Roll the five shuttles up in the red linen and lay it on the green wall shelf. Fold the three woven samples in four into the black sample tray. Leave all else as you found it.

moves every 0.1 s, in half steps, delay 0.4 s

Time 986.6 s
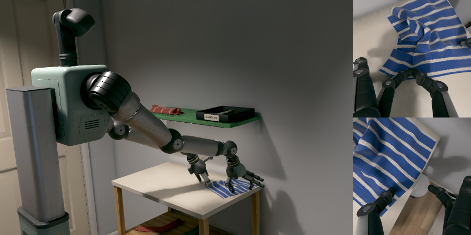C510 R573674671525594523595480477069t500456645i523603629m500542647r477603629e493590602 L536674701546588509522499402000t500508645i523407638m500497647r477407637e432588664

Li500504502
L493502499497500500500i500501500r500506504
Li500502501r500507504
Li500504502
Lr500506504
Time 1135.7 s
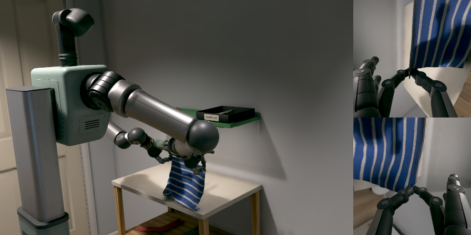C510 R527633640544563564536422552000t500494645i523584643m500506648r477577645e521568520 L490631682556563554455578457000t500505645i523423645m500494648r477423645e392583706

R516522515494500503500 L513524515494500503500
R513522515493500504500e507506528 L513524515496500504500
R515522514493500504500e507504528 L513522515496500504500
R515524514494500503500e505508527 L513522515494500503500
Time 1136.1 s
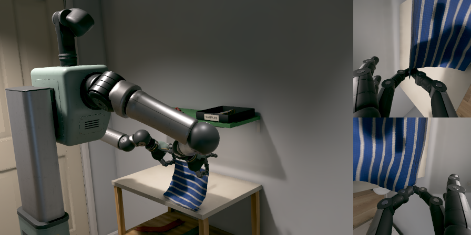C510 R531638643543566562537425554000t500494644i523584643m500506648r477577645e522571524 L493637685554566552452575455000t500505644i523423645m500494648r477423645e386595698

R513524515494500503500 L513524515496500504500
R512522514494500503500 L513522512496500504500
R513518512494502503500 L510518512496500504500
R510514510494500503500 L509516511497500503500
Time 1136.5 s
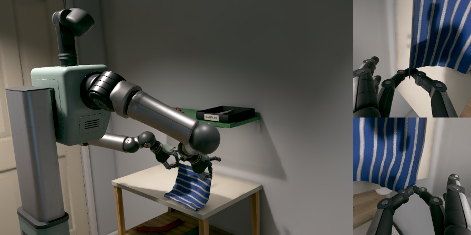C510 R535644647540570559540429558000t500494644i523584643m500506648r477577645e523572530 L497642689552570549449571452000t500505644i523423645m500494648r477423645e383602689

R507510507 L506510508497500500500
R503506506 L502506504497500500500
L499504501
R497500500
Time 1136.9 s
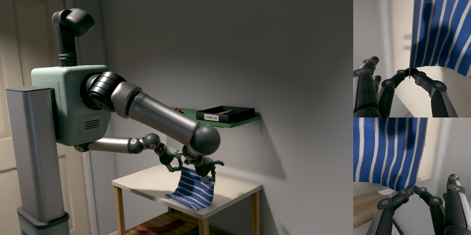C510 R538649650539573556542432560000t500494644i523584643m500506648r477577645e523574535 L500648692549573547447568450000t500505644i523423645m500494648r477423645e384606684

hold
R499498499
hold
hold
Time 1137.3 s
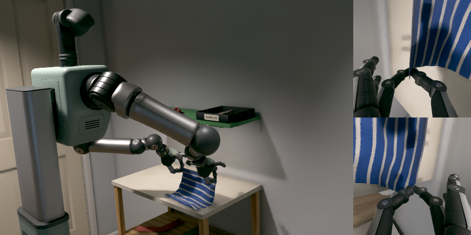C510 R539650651538574556542433561000t500494644i523584643m500506648r477577645e523575536 L501649693549574546446567449000t500505644i523423645m500494648r477423645e384607682

hold
R500498497
hold
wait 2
R502494504 L502494504
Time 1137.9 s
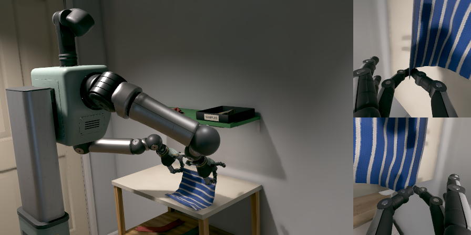C510 R539650651538574556542433561000t500494644i523584643m500506648r477577645e523575535 L501649693549574546446567449000t500505644i523423645m500494648r477423645e384607682

R504488507 L504488507
R510482512 L509484511501500499500
R515480514501500499500 L513480515503500497500
R516478515503500497500 L513476518503500497500
R516476515503502497500 L512476517503500497500
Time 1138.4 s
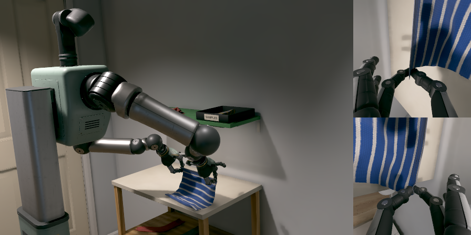C510 R539650651538574556542433561000t500494644i523584643m500506648r477577645e523574536 L502649693549574546446567449000t500505644i523423645m500494648r477423645e385607682

R513474515503502497500 L513476515503500497500
R512474514503500497500 L513476515503500497500
R512476514506500497500 L510476515503500497500
R512474514506500497500 L512474514504500496500
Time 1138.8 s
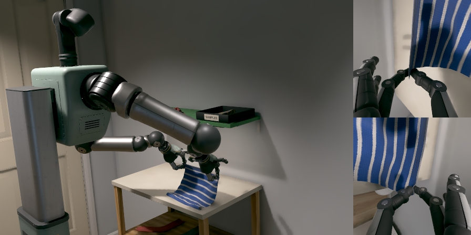C510 R543646654539573557541431560000t500494644i523584643m500506648r477577645e524574538 L505644696550573547447569450000t500505644i523423645m500494648r477423645e387606683

R510476510503500497500 L509476511504500496500
R509480508503500497500 L507480510503500497500
R504484507 L504484507
R502488504501500499500e504492507 L502490504501500499500
